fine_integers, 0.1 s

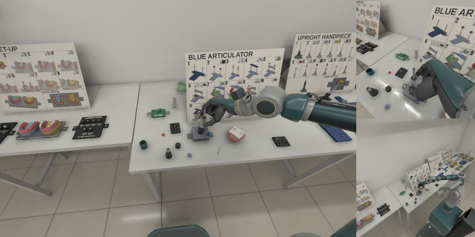R 467 -143 105, -12 56 -82, 98 21 0, 14, tips 16 28 123, 15 68 124, 7 45 62, -10 43 56, -22 41 51. Base. Head -6 49. Camera 129 -12 516, 65 -6 -75, -10 -100 0
46698,-14312,10478,-16498,-20355,-5172,1429,1621,2760,12306,1506,6846,12415,664,4533,6232,-1014,4255,5619,-2171,4133,5105,0,0,0,-984,8512

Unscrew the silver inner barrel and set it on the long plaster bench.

46676,-14255,11184,-18840,-19290,-5232,2503,1520,1860,12406,1508,7465,12443,664,4333,6932,-1014,4055,6219,-2171,4033,5405,-11,2,-2,-976,8513
